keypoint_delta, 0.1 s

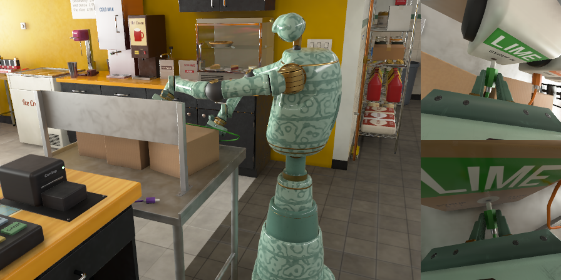R -27 688 1948, -52 82 -26, -77 -31 56, 23. L -285 487 1713, -50 79 -35, -85 -37 39, 23. Base. Camera 750, -1 33 95, 100 2 0

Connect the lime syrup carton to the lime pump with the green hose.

R497500496483492511517506487 L498500495520508492481491510 B500500500
